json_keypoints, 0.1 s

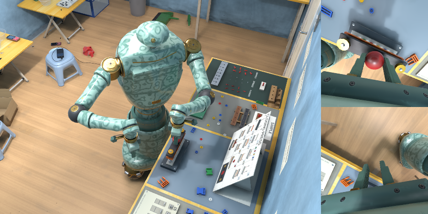R 492 -267 118, 0 0 -100, -100 -1 0, 27. L 511 -26 144, 0 0 -100, 83 -55 0, 42. Base. Camera 1426 -498 1479, -63 26 -73, 38 93 1
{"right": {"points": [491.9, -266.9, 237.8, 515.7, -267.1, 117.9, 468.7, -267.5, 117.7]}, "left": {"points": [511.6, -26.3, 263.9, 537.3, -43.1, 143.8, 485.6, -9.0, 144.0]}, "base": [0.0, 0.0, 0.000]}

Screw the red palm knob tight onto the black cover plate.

{"right": {"points": [491.6, -266.2, 238.4, 515.5, -266.5, 118.4, 468.5, -266.9, 118.3]}, "left": {"points": [511.3, -25.6, 261.4, 540.1, -46.4, 141.3, 481.9, -4.2, 141.5]}}
